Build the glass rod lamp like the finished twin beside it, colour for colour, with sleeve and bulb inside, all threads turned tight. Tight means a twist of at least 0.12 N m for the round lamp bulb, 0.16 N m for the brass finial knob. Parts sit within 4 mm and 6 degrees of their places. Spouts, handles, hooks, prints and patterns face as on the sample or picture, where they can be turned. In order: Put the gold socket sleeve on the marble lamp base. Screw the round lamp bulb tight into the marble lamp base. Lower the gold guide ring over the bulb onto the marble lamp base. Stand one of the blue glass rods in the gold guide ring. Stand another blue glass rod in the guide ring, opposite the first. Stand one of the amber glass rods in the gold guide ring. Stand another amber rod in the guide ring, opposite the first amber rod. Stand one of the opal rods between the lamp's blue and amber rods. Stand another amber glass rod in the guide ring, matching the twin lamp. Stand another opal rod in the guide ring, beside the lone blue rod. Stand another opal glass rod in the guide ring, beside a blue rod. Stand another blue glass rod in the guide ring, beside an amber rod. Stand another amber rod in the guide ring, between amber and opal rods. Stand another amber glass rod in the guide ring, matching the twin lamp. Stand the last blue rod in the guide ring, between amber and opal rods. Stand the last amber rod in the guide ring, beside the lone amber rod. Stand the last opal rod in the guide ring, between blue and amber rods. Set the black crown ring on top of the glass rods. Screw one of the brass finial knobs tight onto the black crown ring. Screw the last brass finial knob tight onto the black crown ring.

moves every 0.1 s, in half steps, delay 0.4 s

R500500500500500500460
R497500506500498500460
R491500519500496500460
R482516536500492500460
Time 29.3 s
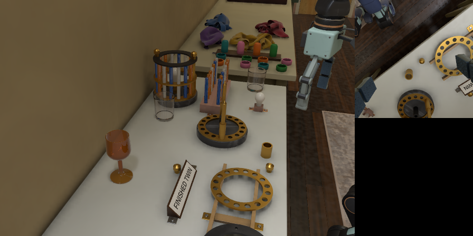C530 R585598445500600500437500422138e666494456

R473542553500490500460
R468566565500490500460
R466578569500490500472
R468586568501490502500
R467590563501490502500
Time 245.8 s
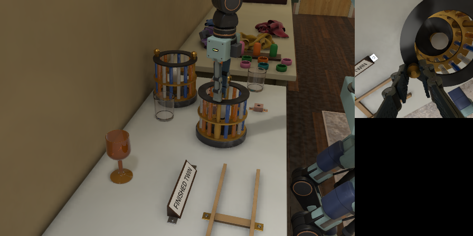C530 R532616488500600499581500559022e608506509

R500502500500616500500
R500502500500616500500
R500502500500614500500
R500502500500612500500
R500500500500614500500
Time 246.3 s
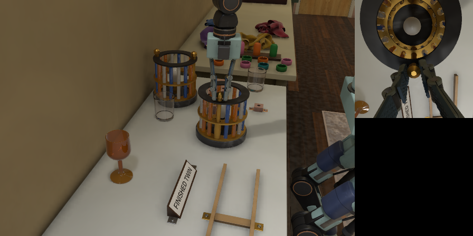C530 R532616488500600499591500458022e609504502

R500500500500612500500
R500500500500612500500
R500498500500612500500
R500498500500612500500
R500496500500612500500
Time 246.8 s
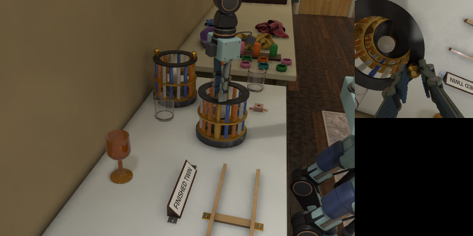C530 R532616488500600499507499400022e609504496

R500496500500612500500
R500496500500614500500
R500496500500612500500
R500496500500612500500
R500496500500606500500
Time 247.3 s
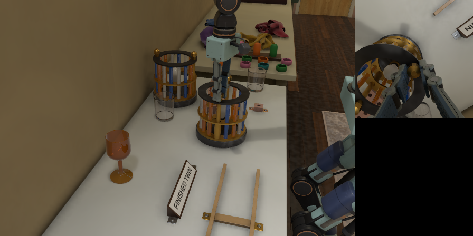C530 R532616488500600500423500437022e610504490

R500496500500566500500
R500496500500524500500
hold
hold
R500496500500500500512
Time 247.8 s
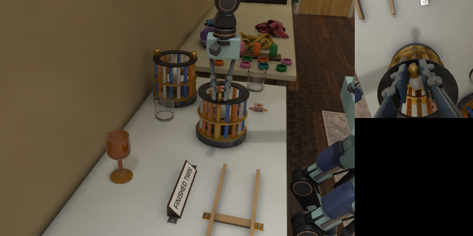C530 R532616488500600500406500533022e610504485

hold
hold
hold
R501502502500474500500
R500502500500430500500
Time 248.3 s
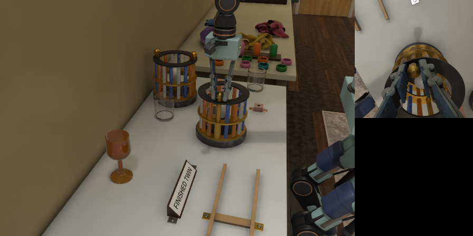C530 R532615488500600500406500535031e610504485

R500502500500398500500
R500502500500388500500
R500502500500388500500
R502500499500386500500
R502500499500386500500
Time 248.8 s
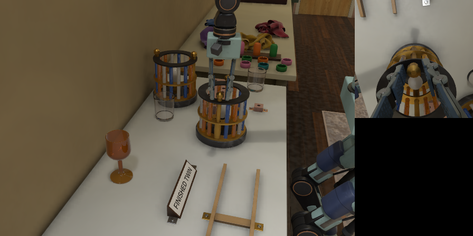C530 R532616488500600500400500490034e610504487

R500502500500388500500
R500502500499388498500
R500500500499388498500
R501500502500388500500
R501500502501386502500
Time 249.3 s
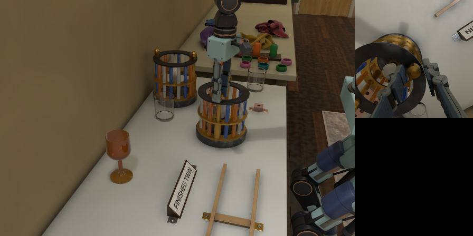C530 R532616488500600499471499404034e609504494

R500500500500386500500
R500500500500388500500
R500502500500388500500
R500500500500386500500
R500500500500386500500
